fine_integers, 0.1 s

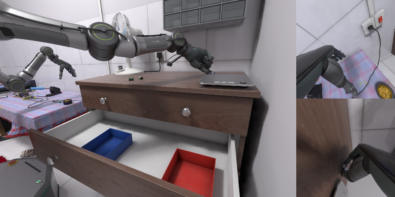R 753 -904 755, -4 -74 -67, 100 -6 0, 5, tips 18 40 147, 18 74 150, 7 52 85, -12 48 75, -25 47 68. L 728 265 721, 0 0 -100, -100 0 0, 114, tips 18 13 147, 25 -124 148, 5 -125 149, -15 -125 145, -33 -123 122. Camera -29 -967 864, 83 46 -30, 47 -88 -6
75275,-90450,75484,17863,16797,-7929,492,1766,4021,14741,1810,7397,14966,721,5189,8452,-1169,4791,7492,-2494,4697,6768,72844,26531,72145,22209,-22213,-38,11420,1789,1260,14701,2510,-12410,14842,479,-12450,14910,-1495,-12534,14464,-3345,-12296,12239

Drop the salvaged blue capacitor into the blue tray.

75122,-90492,76345,17896,16842,-7955,0,1855,5299,14328,2011,5871,14484,719,5185,8141,-1171,4794,7277,-2404,4765,6545,72840,26543,72140,22219,-22207,-19,11420,1789,1260,14701,2510,-12409,14842,479,-12450,14910,-1495,-12534,14464,-3345,-12296,12239
